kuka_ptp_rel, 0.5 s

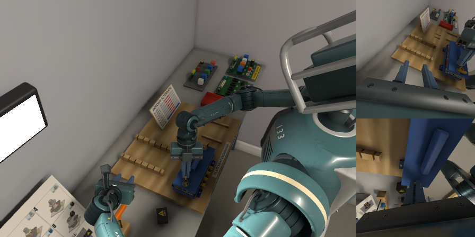R joints 59 6 -73 90 -105 87 128, 357 104 118, -23 30 -93, -78 -63 -1, 3. L joints 35 70 -47 97 -58 46 -66, 489 270 166, 37 -74 -56, -89 -45 0, 34. Torso joints 505. Base. Camera 69 565 946, 41 -57 -71, -80 -60 2

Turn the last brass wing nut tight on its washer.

R: PTP_REL {A1 0.84, A2 -0.08, A3 0.59, A4 0.57, A5 0.75, A6 0.85, A7 0.67}
R: GRIP(14.1)
